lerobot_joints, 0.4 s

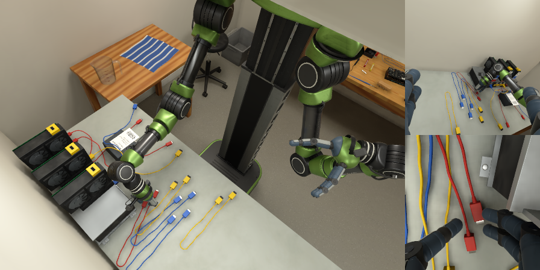R joints -9 37 54 40 -94 89, 656 -52 901, -1 0 -100, 22 -98 0, 25, tips 0 -21 145, 12 21 147, -12 20 146. L joints 67 19 138 133 -107 100, 368 352 1346, 81 -50 -29, -40 -85 34, 126, tips 0 75 145, 12 -74 147, -12 -74 147. Torso joints 689. Base. Camera 810 293 1934, -46 -31 -83, -64 76 7
{"right_j1.pos": -9.5, "right_j2.pos": 37.4, "right_j3.pos": 54.0, "right_j4.pos": 40.0, "right_j5.pos": -93.7, "right_j6.pos": 88.8, "right_grip.pos": 20, "right_thumb_x.pos": 0.0, "right_thumb_y.pos": -21.4, "right_thumb_z.pos": 145.4, "right_index_x.pos": 11.5, "right_index_y.pos": 20.6, "right_index_z.pos": 146.7, "right_middle_x.pos": -11.5, "right_middle_y.pos": 20.3, "right_middle_z.pos": 146.3, "left_j1.pos": 66.5, "left_j2.pos": 19.2, "left_j3.pos": 137.5, "left_j4.pos": 132.6, "left_j5.pos": -106.7, "left_j6.pos": 99.7, "left_grip.pos": 100, "left_thumb_x.pos": 0.0, "left_thumb_y.pos": 75.2, "left_thumb_z.pos": 145.4, "left_index_x.pos": 11.5, "left_index_y.pos": -74.1, "left_index_z.pos": 146.5, "left_middle_x.pos": -11.5, "left_middle_y.pos": -74.1, "left_middle_z.pos": 146.5, "t1.pos": 688.6, "forward.pos": 0.0, "left.pos": 0.0, "turn_left.pos": 0.0}

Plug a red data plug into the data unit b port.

{"right_j1.pos": -8.5, "right_j2.pos": 37.7, "right_j3.pos": 49.4, "right_j4.pos": 40.1, "right_j5.pos": -91.7, "right_j6.pos": 84.0, "right_grip.pos": 11, "right_thumb_x.pos": 0.0, "right_thumb_y.pos": -16.6, "right_thumb_z.pos": 145.3, "right_index_x.pos": 11.5, "right_index_y.pos": 15.4, "right_index_z.pos": 146.4, "right_middle_x.pos": -11.5, "right_middle_y.pos": 16.0, "right_middle_z.pos": 146.2, "left_j1.pos": 66.6, "left_j2.pos": 19.2, "left_j3.pos": 137.5, "left_j4.pos": 132.7, "left_j5.pos": -106.7, "left_j6.pos": 99.7, "left_grip.pos": 100, "left_thumb_x.pos": 0.0, "left_thumb_y.pos": 75.2, "left_thumb_z.pos": 145.4, "left_index_x.pos": 11.5, "left_index_y.pos": -74.1, "left_index_z.pos": 146.5, "left_middle_x.pos": -11.5, "left_middle_y.pos": -74.1, "left_middle_z.pos": 146.5, "t1.pos": 688.6, "forward.pos": 0.1, "left.pos": 0.0, "turn_left.pos": 0.0}
